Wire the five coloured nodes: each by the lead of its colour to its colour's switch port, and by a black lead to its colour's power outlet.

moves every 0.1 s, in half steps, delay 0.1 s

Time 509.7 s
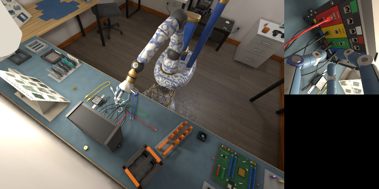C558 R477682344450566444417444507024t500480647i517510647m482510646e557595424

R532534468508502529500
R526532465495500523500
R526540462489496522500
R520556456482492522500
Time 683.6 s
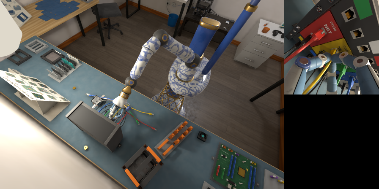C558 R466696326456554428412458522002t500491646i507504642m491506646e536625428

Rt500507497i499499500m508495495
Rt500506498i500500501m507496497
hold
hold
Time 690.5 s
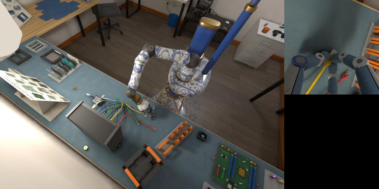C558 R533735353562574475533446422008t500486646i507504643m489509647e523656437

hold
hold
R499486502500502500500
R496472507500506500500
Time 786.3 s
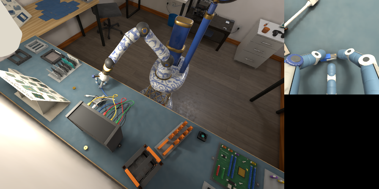C558 R426734416456588483492515599026t500479647i518511646m482510647e510635465

R501494498506506499500m497501500
R502490497508512498500
R504488493514520497500m499500500
R505490491518526494500m502499499
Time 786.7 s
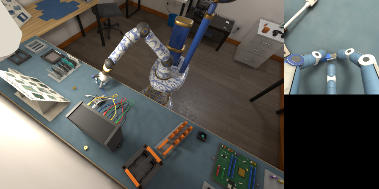C558 R427733416456589489498511599028t500479647i518511646m479511647e511634459

R506494487521530492500
R506498490522532490500e485518448
R506502490521532489500
R506504490519530488500m501500500
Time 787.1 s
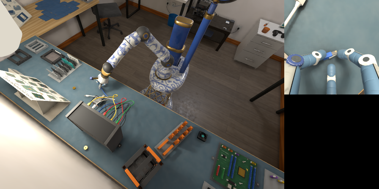C558 R428732414462592511520496598026t500479647i518511646m481510646e509637449

R506508490517528487500
R502508492513524489500
R500508496510518492500
R501506498509514494500
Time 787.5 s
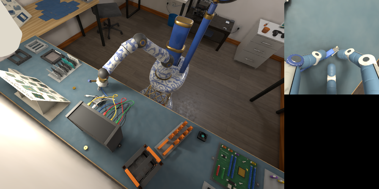C558 R429733413472592526536485592026t500479647i518511646m482510646e505642442

hold
hold
R502502501
hold
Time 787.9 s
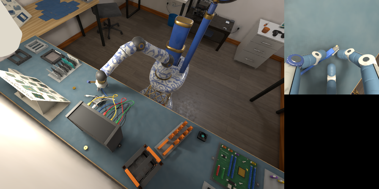C558 R429733413476592531542481589026t500479647i518511646m482510646e503645439

R502504501
R500510500
R498516499
R495518497
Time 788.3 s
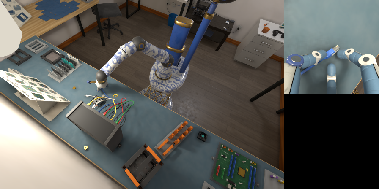C558 R429733412476592531542481589026t500480647i518511646m482510646e503646439

R490512496
R489512495t500503499i494497498m505497498
R487514494503500502500t500504499i492496497m506495497
R489512498507500504500t500502499
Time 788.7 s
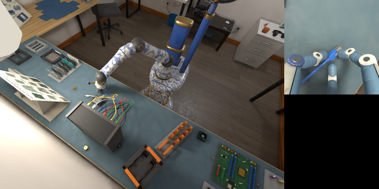C558 R428735411476592532542480589021t500484645i518510646m485511645e502648437

R493510500507500507500
R494510501
R496510500502498501500
hold
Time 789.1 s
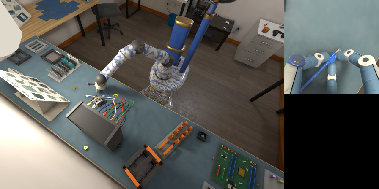C558 R427735411473590536543478588017t500486643i516511645m487509644e502649435

hold
R499502502504498505500
R502498504511496509500
R503498502519494514500
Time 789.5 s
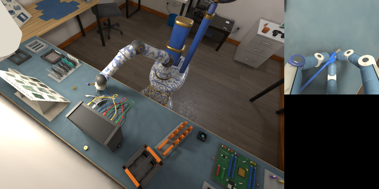C558 R427735411471588538542476587016t500486644i514509645m486508644e503648433

R502502501525492520500t500502500i496498498m504498499e532494440
R503504499529492522500t500503499i496498498m504497498e556496401
R504504498529494522500t500503499i495497498m506496498e571508380
R503504499525496520500t500504499i493496497m507496497e569522387
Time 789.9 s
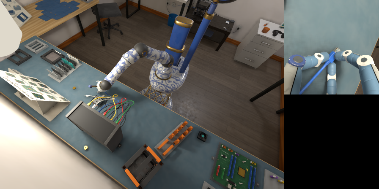C558 R427735412460577549542468585014t500486644i513508644m487508644e510647422

R501504498520496517500t500505498i492495496m508495496e557530411
R500502500512498512500t500505498i491494495m509494495
hold
Rt500505498
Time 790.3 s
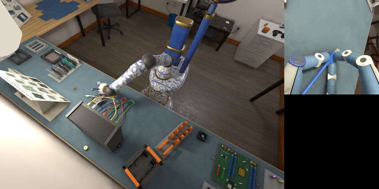C558 R427735411450564558544462581013t500487644i513507645m488508644e521651404

R500500500t500504498i493496496m506495497
hold
hold
hold
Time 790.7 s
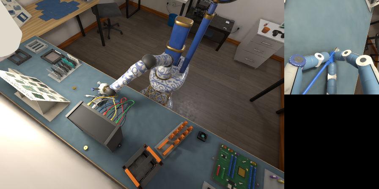C558 R427735411450564558544462581013t500486644i513507645m488508644e521651404

R500488500499500502500e511496493
R500472500496500502500e524488491
R504450498492500505500e535478493
R506436494490498505500e540468499
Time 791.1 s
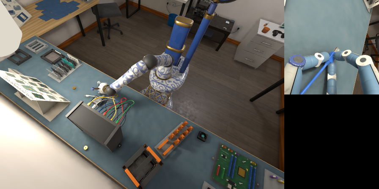C558 R427731411449565556545464582013t500486644i513507645m488508644e525649403

R510424487488490497500e540448520
R514416485484480488500
R514416485485470482500t500505498m507495496
R516420482485466482500
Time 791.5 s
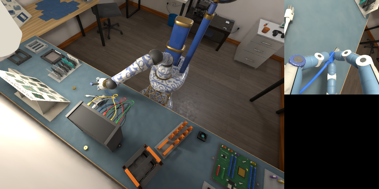C558 R430715408447572544535471589013t500486644i513507645m487508644e532636412

R520426475487462483500t500506497i491495495m509494495
R521426473489460487500t500508497i489494494m510493494
R522428471492458490500t500508496m511493493
R523434467494458491500m511493494
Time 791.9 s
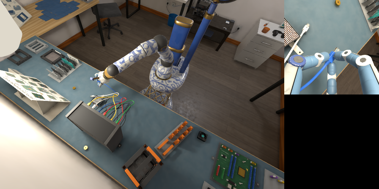C558 R434700403446581523505477597013t500487644i513507645m488508644e537625425

R525436464494456494500i489493493
R526440462497456498500
R525444459497456501500
R524448456499456502500
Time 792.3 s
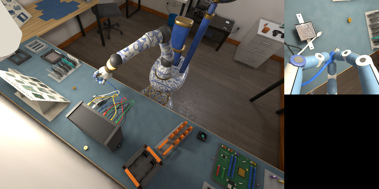C558 R439687394444583502474480594012t500487644i513507645m488508644e543620434

R524454454501456503500
R525460452501456503500
R524466449501456506500
R523470446503458507500
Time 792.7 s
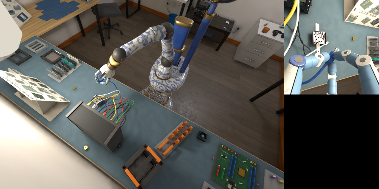C558 R444678384445582485446478581012t500487644i513507645m488508644e546618438

R522478441503458507500t500506498i491496495m508493496
R520484437502456508500t500504498i493497496m505495497
R518490436502456508500t500505498m506494496
R515496437502458508500i493496496
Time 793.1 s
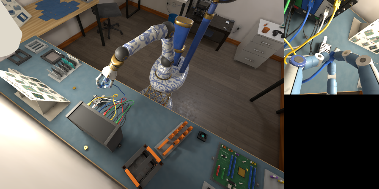C558 R449673371447579470425472560013t500486644i513507645m487507645e545618438

R510504434502458508500i494496497m506495497
R507510431502458508500
R502516431500464507500t500506497i492496496m508495496
R496522434498474503500t500505497i494497496m507495496
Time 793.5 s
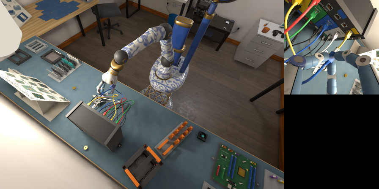C558 R451675356454577457412467534013t500486644i513507645m487507645e540621435

R492524444497486501500t500506497i492496496m508494496
R489524453497492498500t500507496i491495494m509493494
R489520468497496498500t500506497i492496495m508494495
R489514479t500505498i494497497m506495497
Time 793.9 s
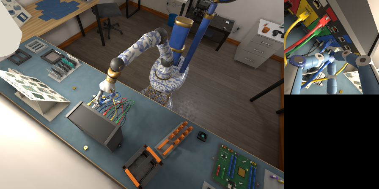C558 R449679344459577451409467525013t500486644i513507645m488507645e533625430

R495506490m506495497
hold
hold
hold
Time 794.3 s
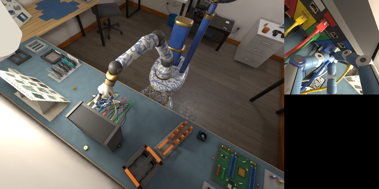C558 R448681342459577450409467525013t500486644i513507645m487508645e533626429

hold
R497500493503502499500
R493498489507504500500
R493500489
R496500491
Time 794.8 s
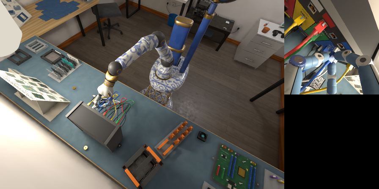C558 R447681341458578453409467526013t500486644i513507645m487508645e532628426

hold
R498498499
hold
hold
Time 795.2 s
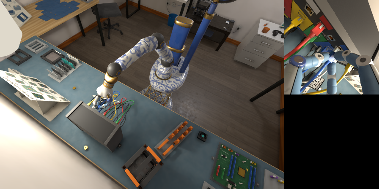C558 R447681340458578454409467526013t500486644i513507645m487508645e531628425

R498500499
hold
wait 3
R498498499
R497498498
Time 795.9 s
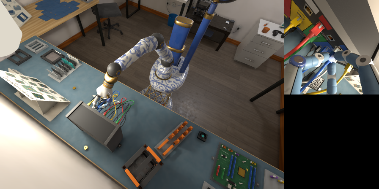C558 R446681340458578454409467526013t500486644i513507645m487508645e531628425

R498500496
R498500496
hold
hold
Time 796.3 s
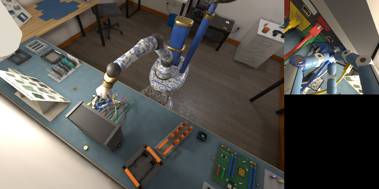C558 R446681339458578454409467526013t500486644i513507645m487508645e530629424

Ri495497497m507495496
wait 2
R499500497496500502500
R498500496493500503500
R498498496492500505500
R498498496492502505500t500507497i494496497m508494495
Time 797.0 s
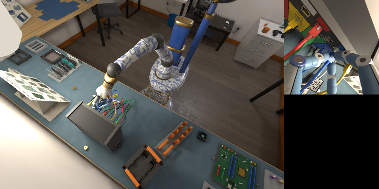C558 R446681339457576452410466527013t500486644i513506645m487508645e531628426

R498498496492502505500t500508496i493496496m510493494
R496498495492500505500t500509495i492495495m511492493
R496498495492500505500
R497498493492500505500
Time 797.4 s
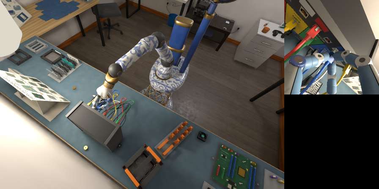C558 R445680339454572448411465529010t500487644i510505643m488508644e532627427

Rt500509495i496499498m511491493
Ri498499500
hold
hold
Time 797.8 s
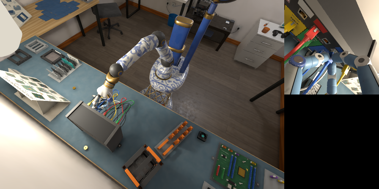C558 R445680338453570446412464530009t500487644i509504642m488508644e532626428

R496500495m510490493
R495500492497500501500
hold
R495502492497500501500t500510495i500501500m511490492
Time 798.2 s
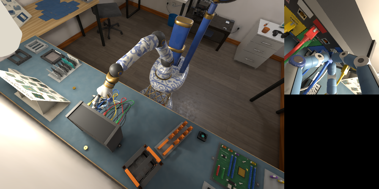C558 R445680338453570446412464530009t500486644i508504642m487507644e532627428

hold
R494502494499500502500
hold
Ri500500501m510489493
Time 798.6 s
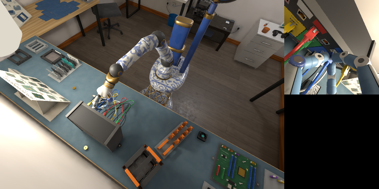C558 R445680338453569445412464530009t500486644i508504642m487507644e532626428

R497500493t500508496m508492495
R498500496t500503499m503497499
R498500499t500499500i500500499m500501500
R499500502
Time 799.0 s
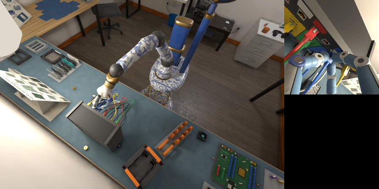C558 R445680338453569445412463530010t500486644i508504643m487507645e532626428

R501500506497498501500m501499499
R504502509491492506500m501499499
R506506513484484511500t500501499
R505510515479480515500t500502499
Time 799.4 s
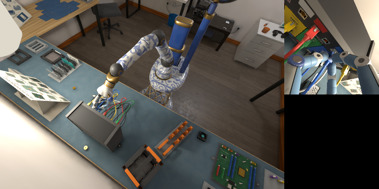C558 R446681339453565440412462528011t500485644i508504642m487508644e532625433

R503510514479482515500t500501500m501499500
R501504510488488509500t500499501i504502502m499500501
R501500506495496504500t500499501i504502502
R503500499t500499501i504502502m499501501
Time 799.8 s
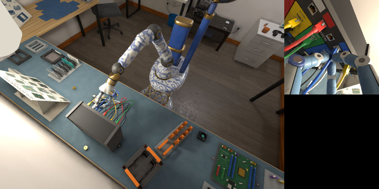C558 R446682341455554429413457523012t500485644i510505643m487507644e527625443

Rt500498502i503502503m499501502
Rt500500502i500501503m501500502
Rt500502502i499500502m502499501
Rt500503500i496498500m504498500
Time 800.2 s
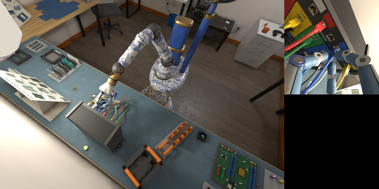C558 R447682341455553429413457523015t500485646i513507647m486508647e527625443

Rt500505500i495497500m504497500
Rt500505500m504498500
Rt500504500i496498500m504498500
Rt500501499i498499499m502499499
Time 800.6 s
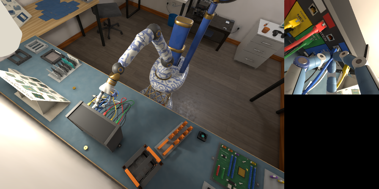C558 R447682341455553429413457523007t500488647i509505647m490506647e527625443

R498500499t500508496i489494494m511494494
Rt500515492i481489488m518489488
Rt500519490i477487484m523487484
hold
Rt500517490
hold
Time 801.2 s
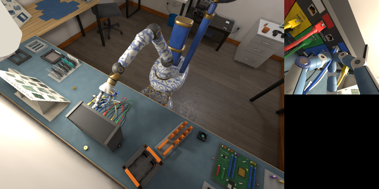C558 R447682341454553428413457524003t500491646i507505647m492506646e526625443

hold
R498498499
R499494497
R497496493
R495500490
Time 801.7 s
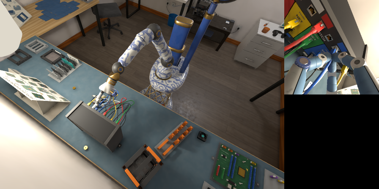C558 R447681341455553429413457524002t500491646i506504646m491506646e527625443

R493502489
R492504486
R492504483
R488506481
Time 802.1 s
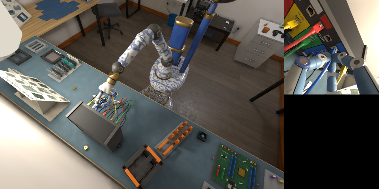C558 R446681340455553429413457523002t500490646i506503646m491505647e527625442

R488506478
R488506478
R490506482
hold
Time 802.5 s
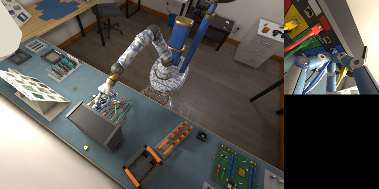C558 R446681339455554429413457523002t500490646i505503645m491504647e526626441

hold
R495502492
R500500500
R501500506
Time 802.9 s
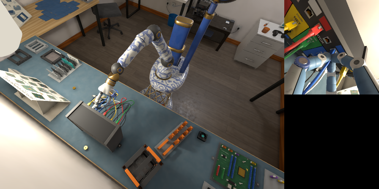C558 R446681339455553429413457523002t500490646i505503645m491505647e527625441

R504500509
Rt500512494i487492491m516491490
R503500507t500513493i485491490m518489488
Rt500515492i483490488m520488486
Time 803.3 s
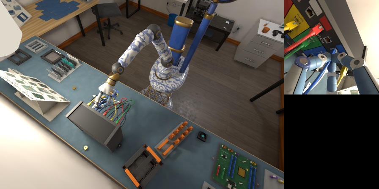C558 R446681340454553428413457524002t500491646i505504646m491506647e527625442

Rt500517490i481488485m522487484
hold
R502502501
R502504497
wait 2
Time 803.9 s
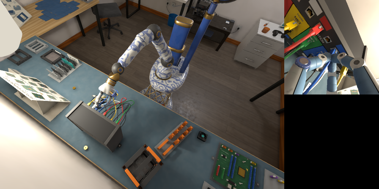C558 R446681340454553429413457524001t500491646i505503645m491506647e527625442

hold
R499504494
R497504493
R496504491
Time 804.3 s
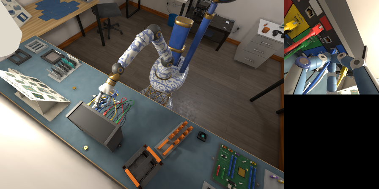C558 R446681339454553429413457524001t500491646i504503645m491505647e527625442

R496504488500498500500
R494506487
R493506484
R493506481
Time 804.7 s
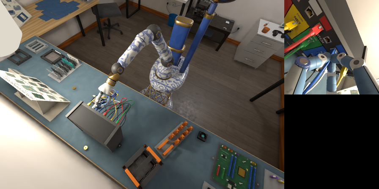C558 R446681339454553429413457523001t500490646i504502644m491505647e526625441

R491508480
R490508478t500515492i486492490m520490487
R489508477t500511494i491495494m515493491
R489510477t500507497i496498498m510496495
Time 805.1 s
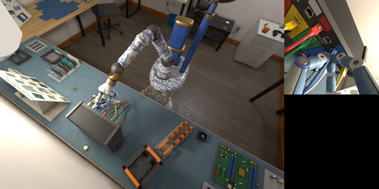C558 R446681339455554429413457523001t500489647i503502644m490504646e526626441

R489510477t500506497i497498499m509497496
hold
hold
hold
R495506490
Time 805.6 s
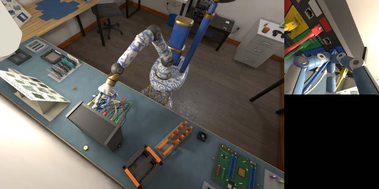C558 R446681339455553428413457523002t500489646i504502644m489504646e526626440

R501504498
R504504505
R505502508
Rt500507497i495496496m510494495
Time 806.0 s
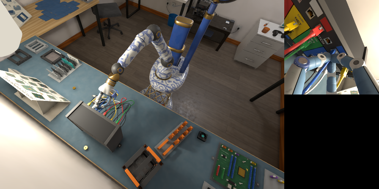C558 R446681339455553428413457523002t500490646i505503646m490506647e526625442

R502502504t500508497i493495495m511493494
Rt500508496i492495495m512492493
Rt500509495i491494494m513492492
R501502506m513491492
R503500507t500504497i496497496m508494494
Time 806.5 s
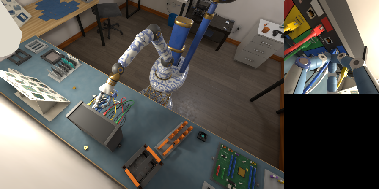C558 R447681339455553428413457523001t500491646i504503645m491506647e526625443

R504498509t500495499i506503500m498500498
R510492518t500490500i513507501m492503499
R517482527t500490501m490504501
R523468540i509505502m493504501
